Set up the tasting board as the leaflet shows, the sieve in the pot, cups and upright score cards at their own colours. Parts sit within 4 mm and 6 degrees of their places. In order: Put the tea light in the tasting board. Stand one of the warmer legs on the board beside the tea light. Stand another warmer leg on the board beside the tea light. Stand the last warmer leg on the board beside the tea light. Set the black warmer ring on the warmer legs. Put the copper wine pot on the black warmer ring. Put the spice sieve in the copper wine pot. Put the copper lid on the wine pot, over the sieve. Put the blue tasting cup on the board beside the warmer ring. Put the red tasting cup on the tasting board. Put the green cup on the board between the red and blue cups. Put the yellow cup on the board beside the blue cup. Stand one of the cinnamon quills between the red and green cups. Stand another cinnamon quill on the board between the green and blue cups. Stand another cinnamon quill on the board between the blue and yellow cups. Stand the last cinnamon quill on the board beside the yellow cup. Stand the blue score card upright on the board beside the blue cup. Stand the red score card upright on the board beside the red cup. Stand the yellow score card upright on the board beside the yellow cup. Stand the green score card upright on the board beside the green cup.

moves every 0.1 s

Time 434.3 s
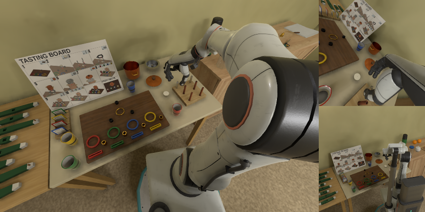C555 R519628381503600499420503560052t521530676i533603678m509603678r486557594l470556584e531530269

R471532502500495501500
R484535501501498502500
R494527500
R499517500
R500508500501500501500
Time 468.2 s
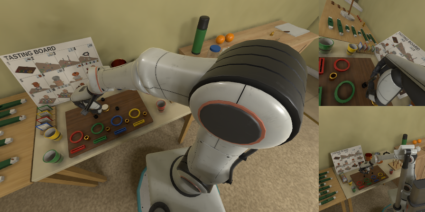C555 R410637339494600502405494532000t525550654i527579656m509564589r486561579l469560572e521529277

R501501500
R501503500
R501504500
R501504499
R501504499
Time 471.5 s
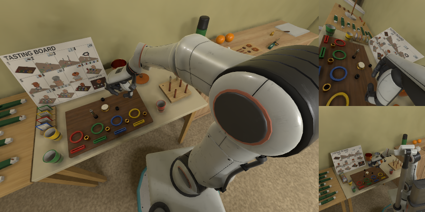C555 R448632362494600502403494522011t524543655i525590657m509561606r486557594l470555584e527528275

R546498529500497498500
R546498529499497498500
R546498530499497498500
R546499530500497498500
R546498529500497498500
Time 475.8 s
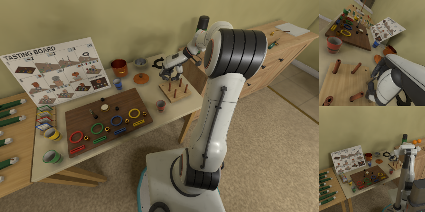C555 R513644404497600499400497506001t524549655i526583657m509561606r486557594l470555584e536540314

Rt500503500i500494500
Rt500499499i501494499
Rt500501498i500498498m500500499r500500499
R500500499t501504497i501497497m500500496r500501496l501501497
Rt501506497m500499495r500500496l501501496
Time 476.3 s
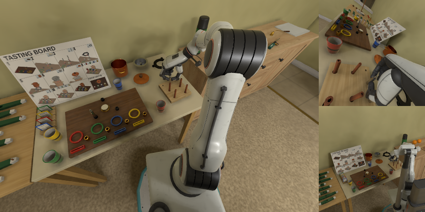C555 R513644404497600499400497506000t524550654i526579656m509561603r486558591l470556582e536540314

Ri501497498m500500495r500500496
Rt501506498i501496498m500500495r500500496l501501497
Rm500500495r500500496l501501497
Ri500495498m500500496r500501496l500501497
Rm500500496r499501496l500500497
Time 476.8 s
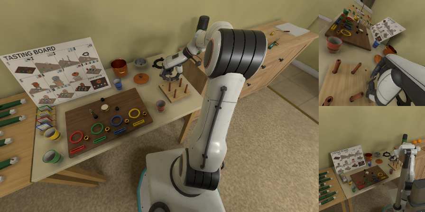C555 R513644404497600499400497506000t525551654i526580656m509561596r486557586l470557577e536540314

R500495499m500500496r499501496l500501497
R500486499m500501496r500501496l500501497
R494479497
R481478492500503500500m500502498r500502498l500501498
R466483487500505500500
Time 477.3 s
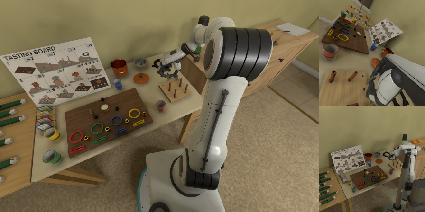C555 R509637403497600499400497508000t525551654i526580656m509563590r486559581l469559573e534538310

R457490483501506501500
R453495481501507501500m500501499r499502499
R452497481500507501500
R451497481500507501500
R452497481501507501500
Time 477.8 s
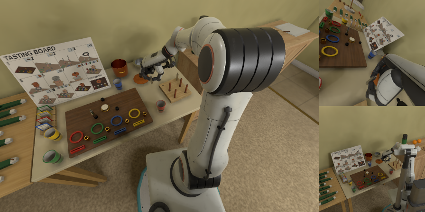C555 R481634393497600500402497522000t525551654i526580656m509564589r485561580l469560572e527532297

R452497481501507502500
R452497481501508502500
R452497481501508502500
R452497481501507502500
R452497482501507502500
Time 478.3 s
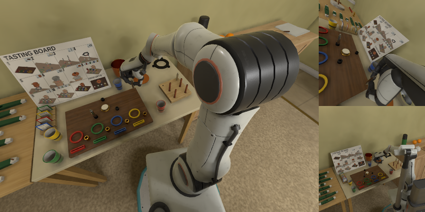C555 R455633383496600501407496535000t525551654i526580656m509564589r485561580l469560572e524530287

R452497482501507502500
R452497481501507502500
R452497481501507501500
R452497481501507501500
R452497482501507502500
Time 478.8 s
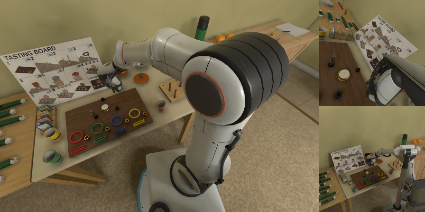C555 R428632373496600502412495548000t525551654i526580656m509564589r485561580l469560572e520530284

R455499483501507502500
R461502486501506502500
R471505489501504502500
R485508494
R495508498
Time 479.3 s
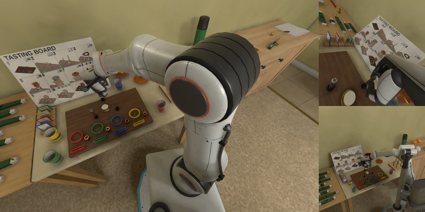C555 R412635368495600504416494554000t525551654i526580656m509564589r485561580l469560572e514531286

R500506499
R501502499
hold
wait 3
R501499500
hold
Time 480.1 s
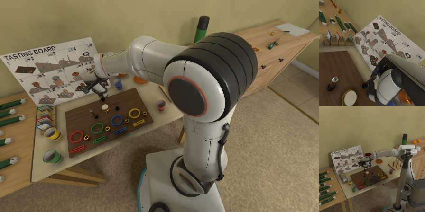C555 R412637368494600504416493554000t525551654i526580656m509564589r485561580l469560572e513531286

R502499500
hold
R501499500
hold
R501500500
R502501499500501500500
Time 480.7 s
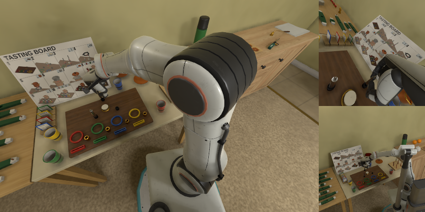C555 R412637368494600504416493554000t525551654i526580656m509564589r485561580l469560572e513531286

R502503499
R501504499
R501505500
R501504500501500500500
R501504500
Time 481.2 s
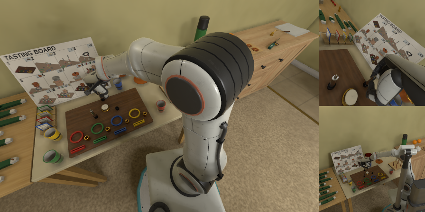C555 R413639368494600504417493555000t525551654i526580656m509564589r485561580l469560572e513531287

R501504499
R501503499
hold
hold
Rt501503499i501496498
Rt500501500i500499500
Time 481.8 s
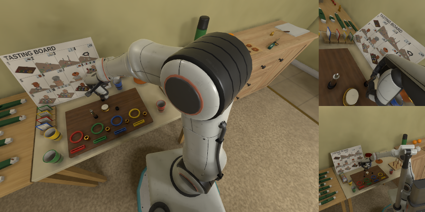C555 R412641368494600505417493555000t525551654i526579656m509564589r485561580l469560572e512531287

Rt500499500i500501500
Rt500499500i500502500
Rt500498500i500502500
Rt500497500i499502500
Rt500494500i499506500m500499504r500499502l500499502
